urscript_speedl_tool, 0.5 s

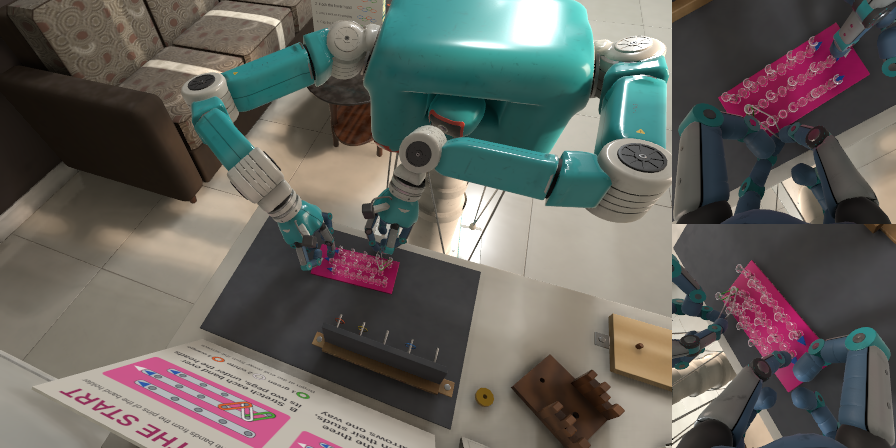R -50 609 384, 49 85 -17, -81 52 25, 5, tips 0 1 123, 20 0 91, 0 19 91, -19 0 91. L 47 617 398, -34 89 -32, -94 -31 14, 0, tips 0 3 120, 19 0 91, 0 -8 122, -19 0 91. Base. Camera 649, -5 80 60, 100 6 0

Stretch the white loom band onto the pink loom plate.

speedl(in_tool([0.000, 0.000, 0.000, 0.00, 0.00, 0.00]), a=5) # right
rq_move(244) # right
set_thumb([0.000, 0.000, 0.000]) # right
set_index([0.000, 0.000, 0.000]) # right
set_middle([0.000, 0.000, 0.000]) # right
set_ring([0.000, 0.000, 0.000]) # right
speedl(in_tool([-0.010, 0.005, 0.025, 0.16, 0.13, -0.27]), a=5) # left
rq_move(255) # left
set_thumb([0.000, 0.000, 0.000]) # left
set_index([0.000, 0.000, 0.000]) # left
set_middle([0.000, 0.000, 0.000]) # left
set_ring([0.000, 0.000, 0.000]) # left
set_base([0.000, 0.000, 0.000])
